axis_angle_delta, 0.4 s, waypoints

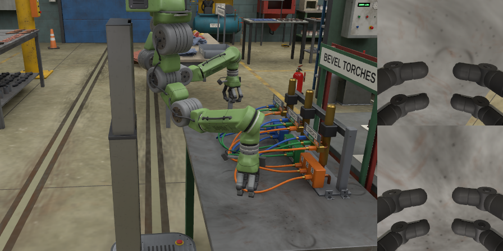R 300 -527 87, 4 -2 -100, 45 89 0, 23, tips 18 -19 131, 18 19 131, -18 19 131, -18 -19 131. L 446 326 129, 4 1 -100, -31 95 -1, 22, tips 18 19 131, 18 -19 131, -18 -19 131, -18 19 131. Base. Camera -38 -1585 738, 12 93 -36, 99 -13 1

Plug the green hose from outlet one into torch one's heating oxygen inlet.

right position: 0.1 -0.1 -0.1; thumb: 0.0 0.0 0.0; index: 0.0 0.0 0.0; middle: 0.0 0.0 0.0; ring: 0.0 0.0 0.0
left position: -0.3 0.6 -0.3; rotation: 0.79 0.14 0.60 0.6; thumb: 0.0 0.0 0.0; index: 0.0 0.0 0.0; middle: 0.0 0.0 0.0; ring: 0.0 0.0 0.0
base: 0.0 0.0 0.0
